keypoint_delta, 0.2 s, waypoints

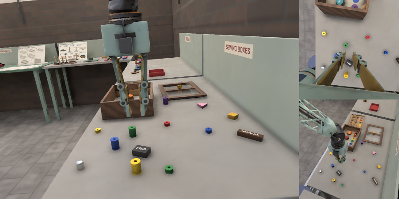R -62 214 588, 0 100 2, 100 0 -1, 30. Base. Camera 328, -3 31 95, 100 9 0

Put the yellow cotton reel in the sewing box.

R500502444500500494500500494
